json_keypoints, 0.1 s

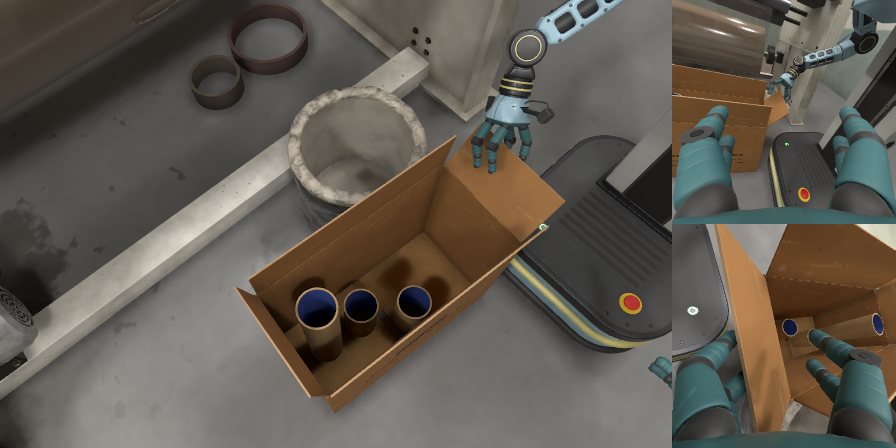R 224 -260 464, 55 42 -72, 83 -26 49, 71, tips 19 -54 131, 19 33 131, -19 33 131, -19 -34 132. L 344 165 643, -31 -94 -16, -93 26 25, 112, tips 19 66 131, 19 -66 131, -19 -66 131, -19 66 131. Camera 791 -46 1356, -24 -33 -91, -76 65 -4
{"right": {"points": [157.6, -309.8, 550.3, 186.4, -247.9, 441.7, 261.9, -272.0, 486.0], "thumb": [18.8, -53.6, 131.2], "index": [18.6, 33.4, 131.1], "middle": [-18.6, 33.3, 131.1], "ring": [-18.6, -34.0, 131.5]}, "left": {"points": [380.2, 277.4, 662.1, 282.2, 181.9, 659.7, 405.0, 147.4, 626.9], "thumb": [18.6, 66.1, 131.0], "index": [18.6, -66.1, 131.0], "middle": [-18.6, -66.1, 131.0], "ring": [-18.6, 66.2, 131.0]}}

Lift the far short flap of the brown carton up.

{"right": {"points": [185.0, -313.5, 558.3, 206.0, -247.5, 451.2, 281.3, -272.0, 485.7], "thumb": [18.8, -53.5, 131.2], "index": [18.6, 28.4, 131.1], "middle": [-18.6, 28.3, 131.1], "ring": [-18.6, -37.1, 131.4]}, "left": {"points": [380.3, 277.3, 662.2, 282.3, 181.8, 659.7, 405.1, 147.4, 626.9]}}
